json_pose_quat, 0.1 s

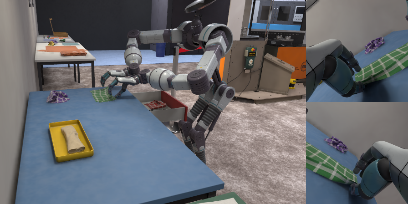R 788 -122 889, 58 -9 -81, 81 0 58, 29, tips 22 33 153, 30 82 154, 6 83 155. L 782 93 890, 57 1 -82, -82 -1 -57, 29, tips 21 -33 154, 30 -83 155, 6 -82 155. Base. Camera 1183 1773 1433, -36 -87 -33, -93 37 4
{"right": {"position": [0.788, -0.122, 0.889], "rotation": [0.244, 0.684, 0.662, 0.186], "gripper": 0.029, "thumb": [0.022, 0.033, 0.153], "index": [0.030, 0.082, 0.154], "middle": [0.006, 0.083, 0.155]}, "left": {"position": [0.782, 0.093, 0.890], "rotation": [0.214, -0.678, 0.671, -0.212], "gripper": 0.029, "thumb": [0.021, -0.033, 0.154], "index": [0.030, -0.083, 0.155], "middle": [0.006, -0.082, 0.155]}, "base": [0.000, 0.000, 0.000]}

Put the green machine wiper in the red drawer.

{"right": {"position": [0.775, -0.121, 0.888], "rotation": [0.239, 0.682, 0.665, 0.187], "index": [0.030, 0.083, 0.154], "middle": [0.006, 0.083, 0.154]}, "left": {"position": [0.770, 0.093, 0.889], "rotation": [0.213, -0.678, 0.671, -0.210], "gripper": 0.028, "thumb": [0.021, -0.034, 0.154]}}
